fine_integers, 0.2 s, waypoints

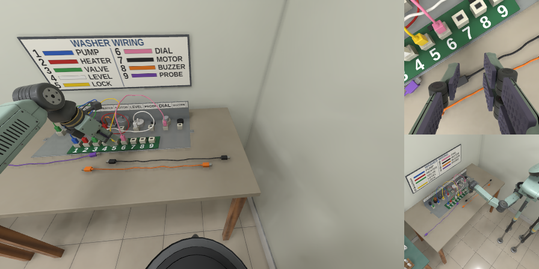R 704 324 141, 36 -18 -92, -54 -84 -4, 29. Base. Head -5 42. Camera 239 -7 552, 74 -6 -67, -9 -100 0
70377,32442,14120,28842,-8520,6153,2907,0,0,0,-866,7320

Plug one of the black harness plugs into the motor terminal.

70135,31634,13556,28310,-12230,2981,2909,-9,14,1,-887,7321
